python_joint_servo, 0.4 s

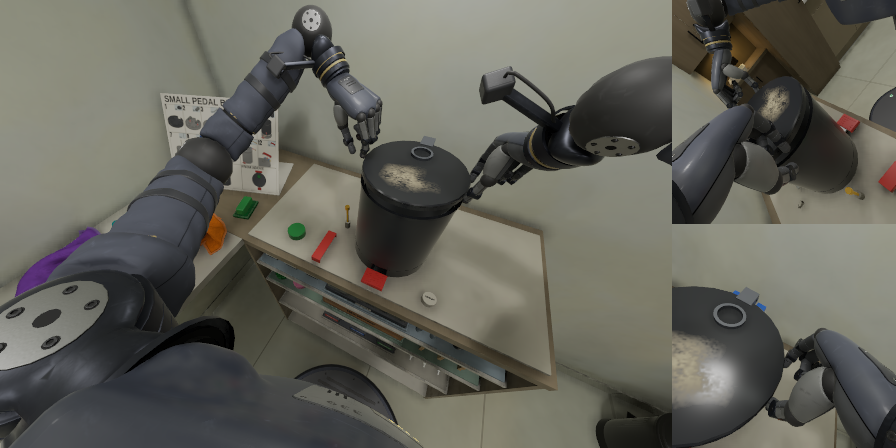R joints 122 38 -104 118 79 -69 92, 505 -65 273, 1 22 -98, 100 -7 0, 28, tips 15 17 124, 15 76 125, 6 44 74, -10 40 66, -22 39 60. L joints 76 35 -44 77 115 -105 -64, 525 163 276, -1 -18 -98, 39 90 -17, 7, tips 15 -31 124, 15 -62 125, 6 -44 74, -10 -40 66, -22 -39 59. Torso joints 680. Base. Camera 120 32 546, 58 26 -77, 41 -91 0
right.servo_j([2.133, 0.658, -1.813, 2.055, 1.374, -1.208, 1.613])
right.gripper.move(0.028)
right.move_thumb(0.015, 0.017, 0.124)
right.move_index(0.015, 0.076, 0.125)
right.move_middle(0.006, 0.044, 0.074)
right.move_ring(-0.010, 0.040, 0.066)
right.move_little(-0.022, 0.039, 0.060)
left.servo_j([1.334, 0.615, -0.772, 1.338, 2.013, -1.831, -1.112])
left.gripper.move(0.007)
left.move_thumb(0.015, -0.031, 0.124)
left.move_index(0.015, -0.062, 0.125)
left.move_middle(0.006, -0.044, 0.074)
left.move_ring(-0.010, -0.040, 0.066)
left.move_little(-0.022, -0.039, 0.059)
torso.move(0.680)
base.move(0.000, 0.000, 0.000)

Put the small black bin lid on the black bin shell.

right.servo_j([2.107, 0.644, -1.821, 2.068, 1.333, -1.191, 1.651])
right.gripper.move(0.013)
right.move_thumb(0.027, 0.020, 0.124)
right.move_index(0.018, 0.073, 0.126)
right.move_ring(-0.010, 0.041, 0.066)
right.move_little(-0.021, 0.039, 0.059)
left.servo_j([1.304, 0.615, -0.774, 1.362, 2.006, -1.806, -1.121])
left.gripper.move(0.022)
left.move_index(0.010, -0.093, 0.126)
